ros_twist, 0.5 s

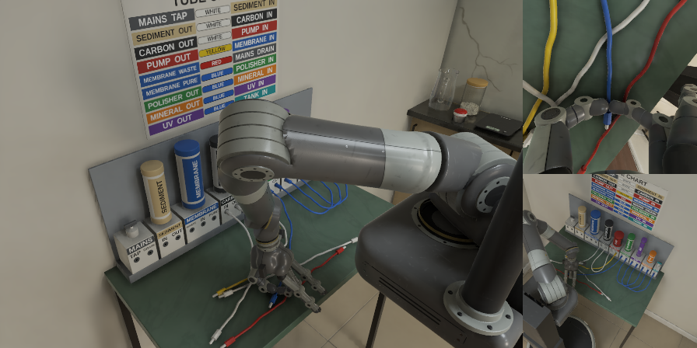R 376 150 864, -15 -8 -99, -86 -48 17, 0, tips 0 -14 155, 30 119 162, 0 8 156, -30 118 163. Base. Camera -140 623 1715, 65 -53 -55, -63 -78 0

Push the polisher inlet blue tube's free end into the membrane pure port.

twist: {linear: {x: -0.001, y: 0.003, z: 0.010}, angular: {x: 0.00, y: 0.00, z: 0.00}}
gripper: {position: 0.000}
thumb: {thumb_x: 0.000, thumb_y: 0.010, thumb_z: -0.002}
index: {index_x: 0.000, index_y: -0.020, index_z: 0.012}
middle: {middle_x: 0.000, middle_y: -0.009, middle_z: -0.002}
ring: {ring_x: 0.000, ring_y: -0.024, ring_z: 0.016}
cmd_vel: {linear: {x: 0.000, y: 0.000}, angular: {z: 0.000}}
